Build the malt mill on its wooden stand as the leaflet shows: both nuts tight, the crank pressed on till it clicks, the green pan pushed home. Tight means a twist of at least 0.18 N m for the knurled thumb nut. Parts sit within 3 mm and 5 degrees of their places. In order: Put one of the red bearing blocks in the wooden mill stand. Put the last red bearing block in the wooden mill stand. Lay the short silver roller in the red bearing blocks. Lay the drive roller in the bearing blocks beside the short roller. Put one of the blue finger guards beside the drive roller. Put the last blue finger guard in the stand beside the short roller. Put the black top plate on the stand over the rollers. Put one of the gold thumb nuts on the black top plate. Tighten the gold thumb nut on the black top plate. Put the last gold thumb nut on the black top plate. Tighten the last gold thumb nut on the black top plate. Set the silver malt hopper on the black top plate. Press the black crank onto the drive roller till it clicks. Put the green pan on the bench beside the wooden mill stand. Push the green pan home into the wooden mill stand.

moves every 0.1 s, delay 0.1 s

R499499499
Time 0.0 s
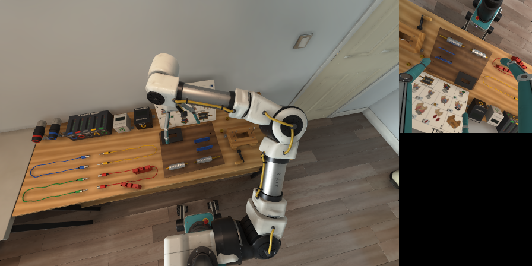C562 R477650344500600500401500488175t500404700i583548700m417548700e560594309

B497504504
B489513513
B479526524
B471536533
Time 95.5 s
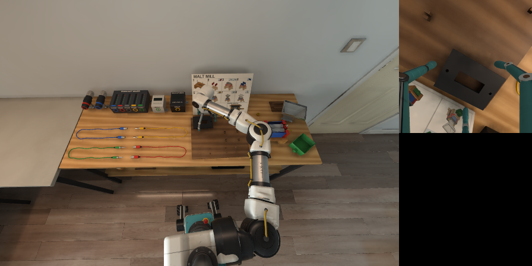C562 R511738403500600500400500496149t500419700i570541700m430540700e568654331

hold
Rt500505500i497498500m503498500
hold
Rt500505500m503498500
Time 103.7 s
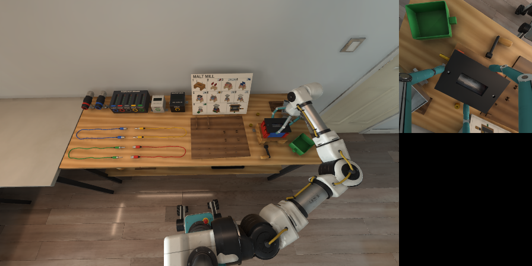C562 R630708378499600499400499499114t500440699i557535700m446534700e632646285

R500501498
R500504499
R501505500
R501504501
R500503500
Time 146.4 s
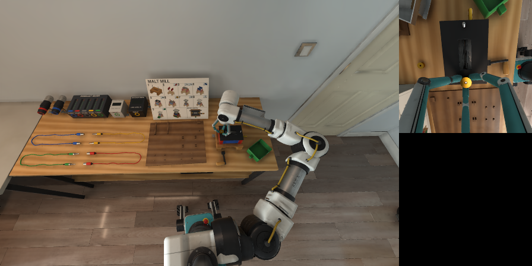C562 R537709367500600500431500428019t500485699i515506699m486508699e609640311

R497497499501573500500
R497498499501574500500i476494492m518488492e500495499
R497497499501574501500
R497497500501574501500e500492498
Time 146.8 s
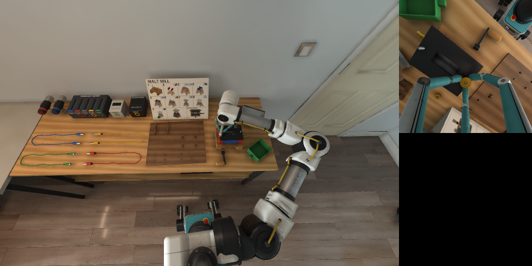C562 R536709367500600500400500506019t500485699i514507699m486508699e609638311

R497497500500574501500
R497497500500574500500
R498497500501573500500e499494499
R498497501501573500500i479494492m520490492
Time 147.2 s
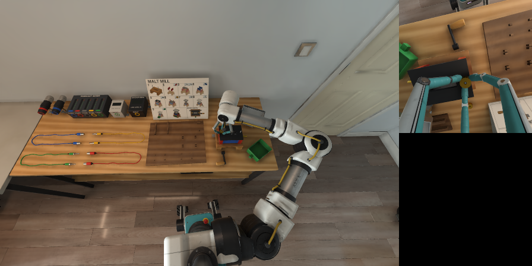C562 R536709367500600500440500580019t500485699i513508699m484507699e608636311

R499497501501573500500e500492498
R499498501501574500500
R499497501501574500500
R499497500501574500500i480492492m521491492
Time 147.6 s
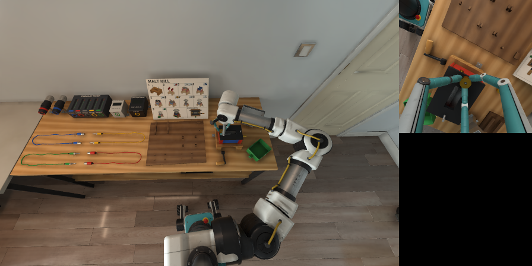C562 R536710367501600500523500597019t500485699i512508699m484507699e608634311

R500497500501574500500
R500497500501574500500
R500497499501574501500t500510497i486495495m516493494e498487497
R500497499501570501500
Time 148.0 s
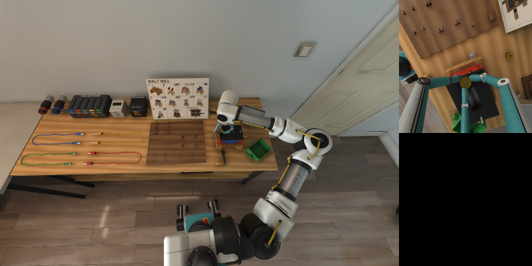C562 R536710367501600500589499545019t500485699i513508699m484508699e608632310

R500497499501550500500i485495495
hold
R499497499500509500500
hold
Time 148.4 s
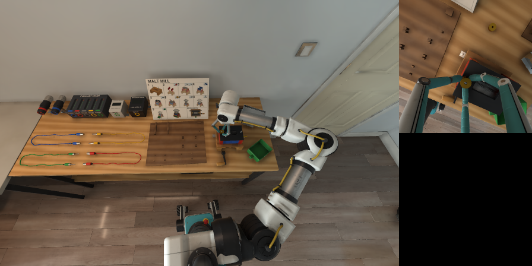C562 R537708366501600501600499493019t500485699i514508700m485508699e608628308

hold
Rt500507498i488496496m512494496
Rt500502500i496499499m504498499
Rt500499500i501500500m499500500
Rt500499500i501501500m499501500
Rt500498500i502501500m499501500
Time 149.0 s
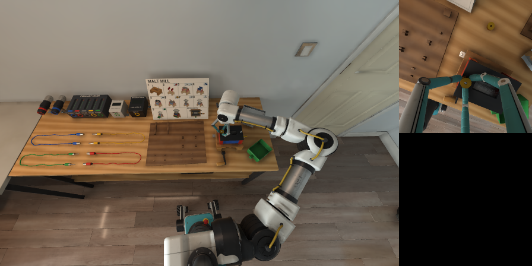C562 R536708366500600500600500492022t500484699i515509700m483509700e608628308

Rt500498500i502501500m499501500
Rt500494500i505503500m496502500
Rt500494500i505503500m496503500
hold
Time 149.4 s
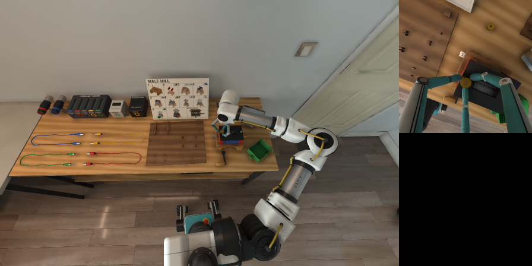C562 R536708367500600500600500492030t500479699i518511700m480511700e608628309

Rt500498500
R499499498500496500500
R499500498500476500500
R499500499500453500500e501507502
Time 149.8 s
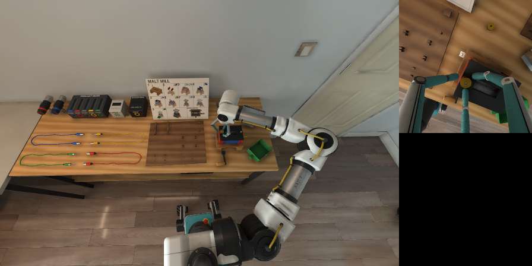C562 R536708366500600500600500496036t500476699i521512700m478513700e608629309

R499500499500436499500
R499498499500429499500
R499499498500427499500e503510502
R500499499500427500500
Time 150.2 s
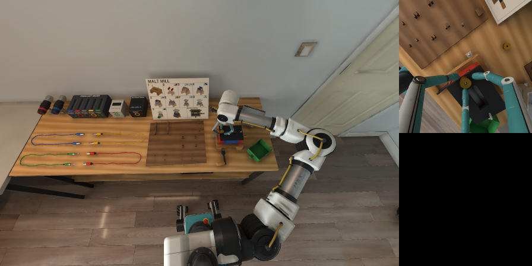C562 R536708367501600501578499563036t500476699i521512700m478513700e608632310

R500499499500427500500e503508500
R499499499499426500500
R499498499500426499500e501506501
R499499499500426499500
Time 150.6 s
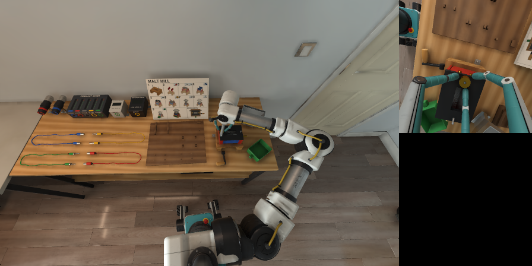C562 R536709367500600501502499600036t500476699i521512700m478513700e609635310

R499498499500427500500
R499498498500427500500e501507501
R499499499500426499500
R499499499500426499500e500504501
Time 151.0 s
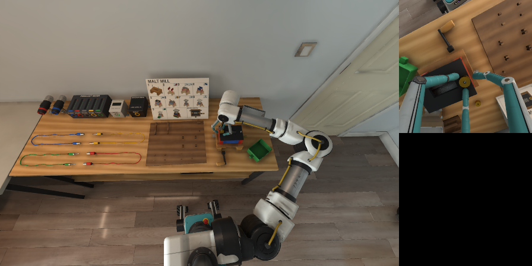C562 R536708367500600501425499566036t500476699i521512700m478513700e609636310

R499499499500426499500
R499498499500427499500
R499499498500427499500e501508501
R499499498499426499500
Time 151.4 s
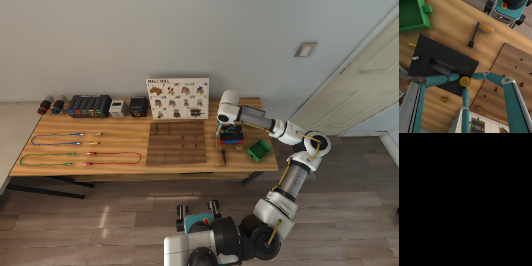C562 R536709367500600501401500485036t500476699i521512700m478513700e609639311

R499498499500426500500e500505501
R499498499500426500500
R499499499500427500500
R499499499500427499500e500505501
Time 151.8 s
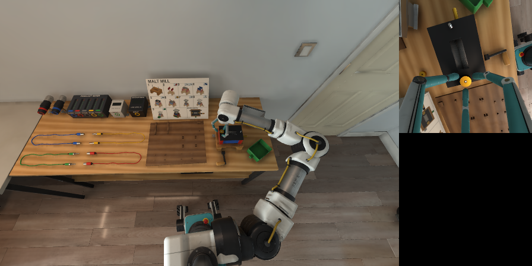C562 R536709367500600500448500415036t500476699i521512700m478513700e609641311

R499499499500426499500
R500499499500426499500
R500499499500426500500e500506501
R499499499500430500500t500502500i497498499m503498499
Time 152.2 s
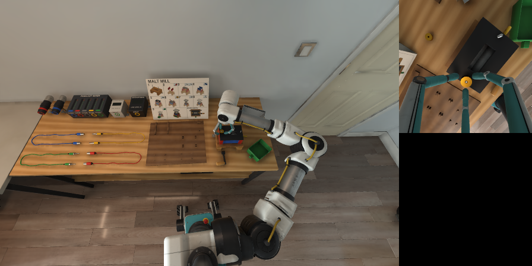C562 R536709367501600500532500405036t500476699i521512700m478513700e609642312

R499498499500451500500t500504500i495497499m505497499
R499498498500474500500m505497500
Rt500504500i496498500m504498500
Rt500504500i496498500m504498500
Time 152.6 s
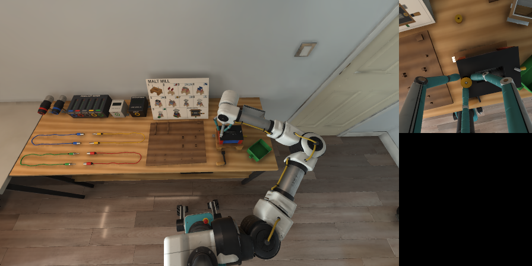C562 R536709367500600500576500435027t500480699i517510699m483510699e609643312

Rt500504500i496498500m504497500
R499499499t500504500i501500500m500499500
Rt500500501i499499500m501499500
Rt500505498i492495497m508496497
Rt500510496i484491494m516492494
R499499499500503500500
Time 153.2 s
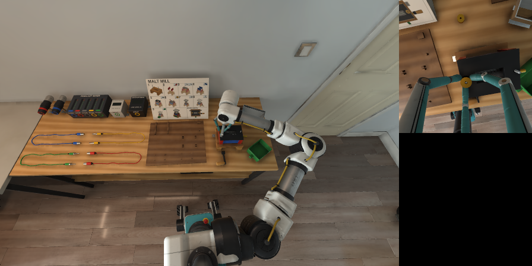C562 R536709367500600500576500435020t500484699i515508699m485508699e609643312

R499499499500522500500m514493495
R499498499500543500500e499496500
R499498499500559500500i485493495
R499498499501565500500t500509497m514492495
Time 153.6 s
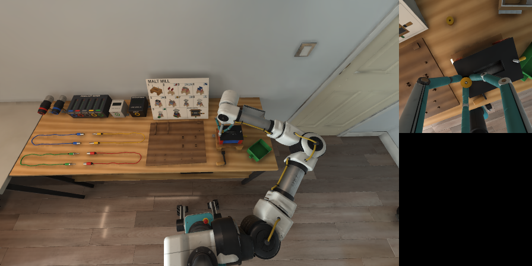C562 R536709367500600500545500411020t500485699i515508699m486509699e609642312

R499498498501566500500e500495499
R499498498501567500500t500510497i483493494
R499498498500567500500m514492495
R499499498500567500500i482493494e499496500
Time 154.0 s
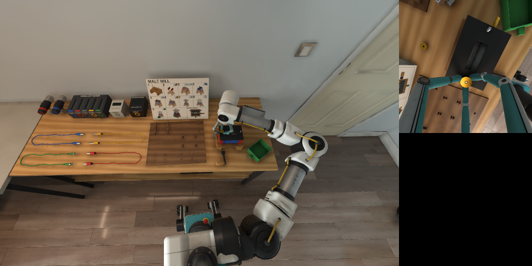C562 R536709367500600501469501405019t500484699i515508699m486508699e609641311

R499498498500567500500t500512496i480492493m516491494
R498498498500567500500t500514495i479491492m518490493
R498498499501567501500m519491493e500496499
R498498499501567501500
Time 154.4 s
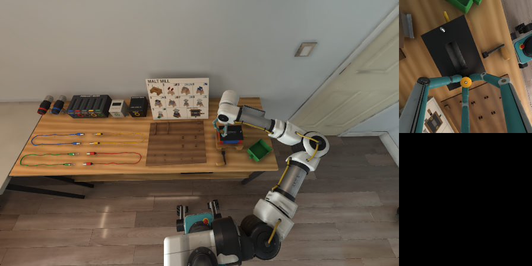C562 R536709367500600500410500456019t500484699i515508699m486507699e609639311

R498498498501567500500
R498498499500567500500e500496499
R497498499500567500500
R497498499500567501500e499493499
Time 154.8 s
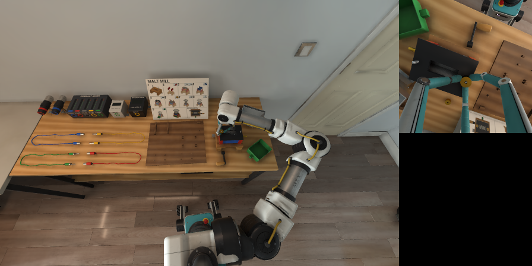C562 R536709367501600500405500533019t500484699i515508699m487507699e609638311

R497498499501567501500
R497498499501566501500
R497498499501559500500
R497498500500551500500e499497500
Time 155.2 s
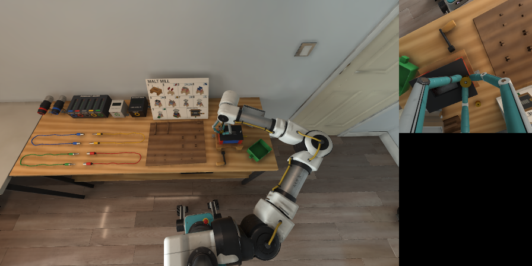C562 R536709367500600501455500589019t500484699i514508699m486507699e609636310

R497498500500544500500
R497498500501542500500
R497498500501541500500e500495499
R498498500501539500500
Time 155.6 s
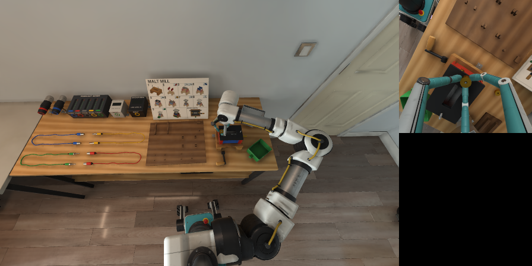C562 R536709367501600500505500600019t500484699i515507699m486508699e608634310

R498498500501528501500
Ri480495493m519489492
hold
R498498500500501500500i478498493m517486492
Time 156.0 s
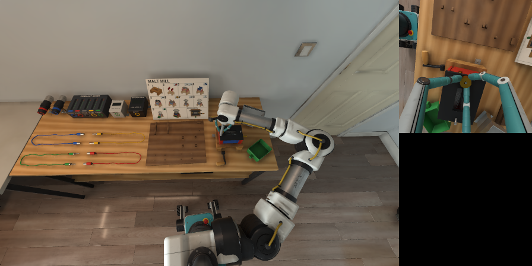C562 R536709367500600501529499596019t500485698i515505699m487511699e608633310

hold
Ri478499493m517485492
R499498500500508500500
R499498500501524500500
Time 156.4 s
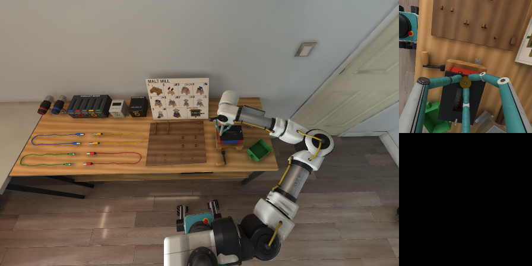C562 R536709367500600500531500595019t500485698i514506699m486510700e608633310

R499498500501538500500t500513496i479499493m518484491e500497500
R499498500501546500500
R499498500500548500500
R500498500500549501500t500512496i478500493e500495498
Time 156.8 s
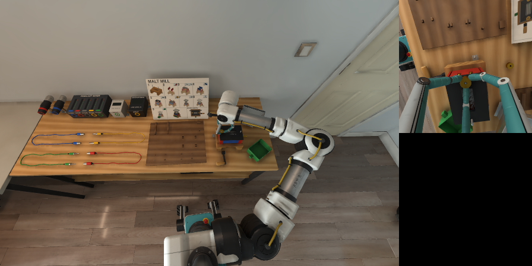C562 R536709367501600501572499570018t500485698i514505699m486511699e608632310

R500498499500541500500i477501493m517482491
R500498499501525500500
Ri477503493m515479491
R500498499500504500500
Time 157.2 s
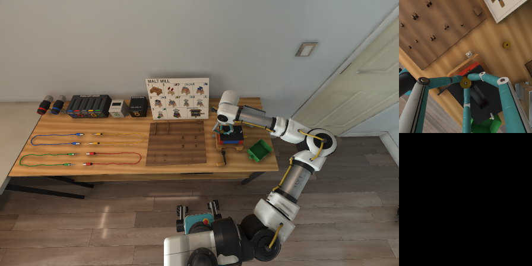C562 R536708366501600501591499541018t500486698i514504699m487512699e608630309

Rm514477491
R500498499500501500500
R500498498500503500500
R500498498501514500500
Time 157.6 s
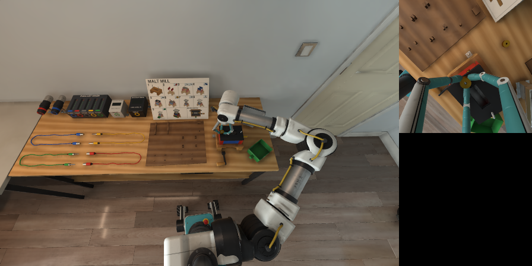C562 R537708366501600500592499539018t500485698i514504699m486511699e608630309

R500498498500527500500m514476491
R500498498500536500500
R499498499500538500500
R499498498500528500500
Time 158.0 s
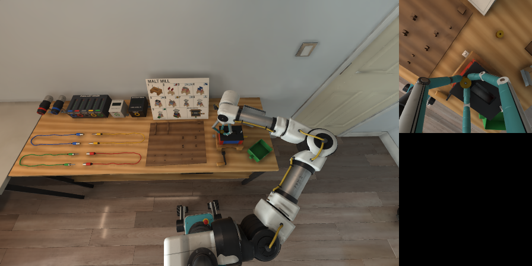C562 R537708366500600500600500506019t500485698i514503699m487512699e608629308

hold
hold
hold
R499498498501502500500
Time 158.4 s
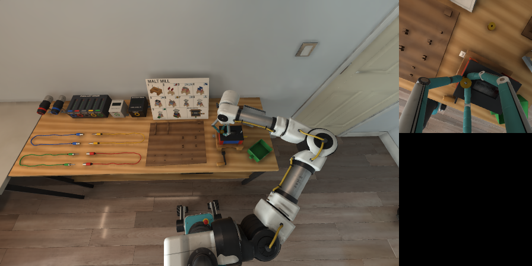C562 R537708366500600500600500494019t500485698i515502699m488513699e608629308

hold
hold
hold
Rt500506498i490500497m508490496
Rt500499500i500500501m500499500
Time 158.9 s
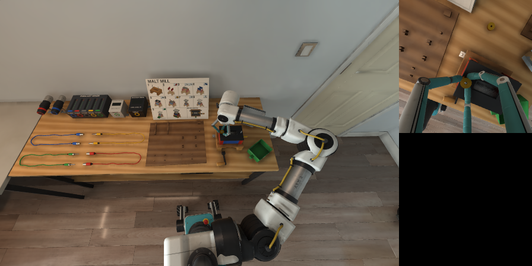C562 R536708366500600501600500493019t500485698i515502699m488513699e608629308

Ri501501500m499500500
Rt500498500i501502500m497500500
Rt500498500i501503499m497500500
Rt500497500i501503500m497500500
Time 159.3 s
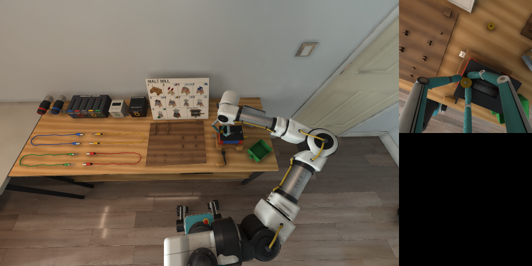C562 R536708366500600501600500492024t500483698i518502699m486515699e608629308

Rt500494500i505507500m494500500
Rt500495501i504508501m494499500
Rt500496501i502507501m495498500
hold
